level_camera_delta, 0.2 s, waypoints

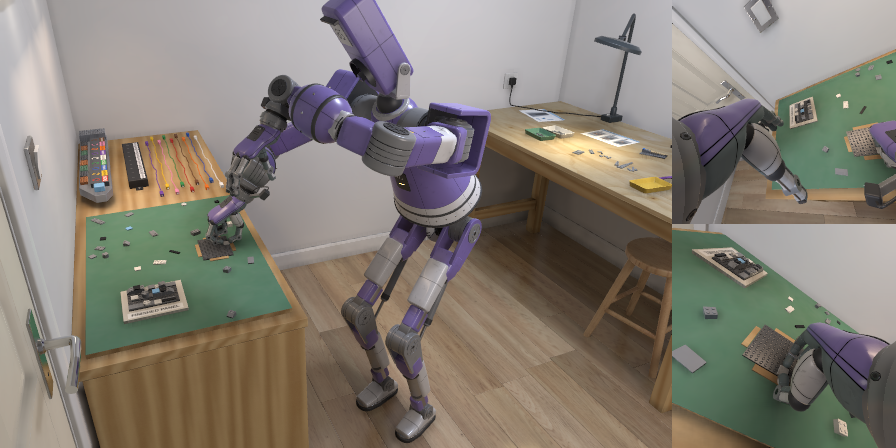R -307 754 1352, 0 100 -4, -94 -2 -35, 4, tips 18 33 106, 18 59 107, 6 45 64, -10 43 57. L -201 515 1226, 0 100 0, 74 0 67, 96, tips 15 12 123, 21 -106 124, 4 -106 125, -13 -107 122. Base. Camera 766, 0 46 89, 100 0 0

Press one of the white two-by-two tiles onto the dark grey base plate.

R500496500504500500502t500498500i500502500m500500499r500500500 L499500500 B500500500
